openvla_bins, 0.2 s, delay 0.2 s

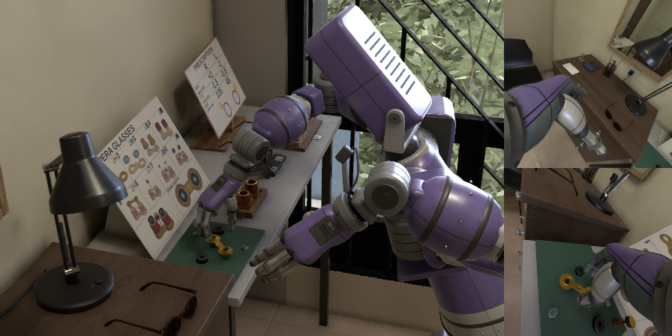R -80 152 2036, 2 88 47, -86 26 -44, 44, tips 15 18 125, 24 76 125, 7 76 126, -10 40 66. L 51 129 1411, -38 29 88, 72 -51 48, 96, tips 15 12 123, 21 -106 124, 4 -106 125, -13 -107 122. Base. Camera 1169, -2 -88 -48

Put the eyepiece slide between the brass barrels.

127 136 133 128 128 128 75 128 134 126 128 125 127 127 125 126 128 128 126 128 128 128 128 128 128 255 128 128 128 128 128 128 128 128 128 128 128 128 128 128 128
